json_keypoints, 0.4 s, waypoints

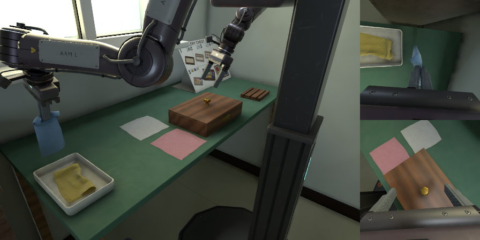R 274 -181 184, 27 38 -88, 82 -57 0, 110. L 507 395 180, 31 -2 -95, 95 -7 31, 4. Base. Camera -196 668 482, 53 -72 -45, -81 -59 0
{"right": {"points": [242.1, -226.5, 289.7, 221.3, -143.4, 183.5, 327.6, -218.1, 183.7]}, "left": {"points": [470.3, 398.0, 294.2, 518.1, 394.6, 183.6, 495.8, 396.2, 176.4]}, "base": [0.0, 0.0, 0.000]}

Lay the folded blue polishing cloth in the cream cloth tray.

{"right": {"points": [242.1, -226.3, 289.7, 221.2, -143.3, 183.4, 327.6, -218.0, 183.7]}, "left": {"points": [475.4, 419.3, 284.3, 521.9, 416.3, 173.3, 502.7, 417.7, 167.1]}, "base": [-0.1, 0.0, 0.000]}
